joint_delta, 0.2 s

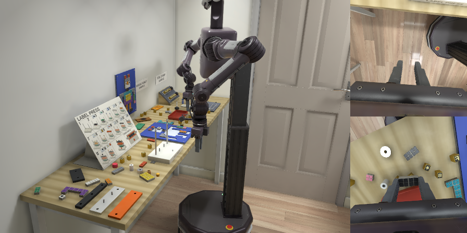R joints 56 66 -107 136 -61 -41 6, 188 -203 91, -3 3 -100, 58 81 0, 41. L joints 70 120 -116 121 -47 -12 -115, 154 478 112, 0 -1 -100, -34 -94 1, 25. Torso joints 900. Base. Camera 224 1854 766, 3 -94 -34, -100 -3 1

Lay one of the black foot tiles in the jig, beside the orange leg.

R524360509476432520611490 L500501499500502500499500 B500500500
